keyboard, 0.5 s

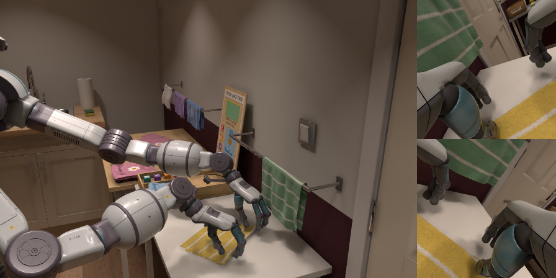R 57 698 975, 23 97 -4, 90 -23 -38, 35, tips 22 30 154, 30 86 155, 6 86 155. L 150 696 1124, 15 97 -19, -74 24 63, 35, tips 21 -30 153, 30 -86 154, 6 -86 154. Base. Camera 1543, 0 31 95, 100 1 0

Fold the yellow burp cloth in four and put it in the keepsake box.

R> d5 r8 s4 k1 l1 L> d5 r9 s3 k1 l2
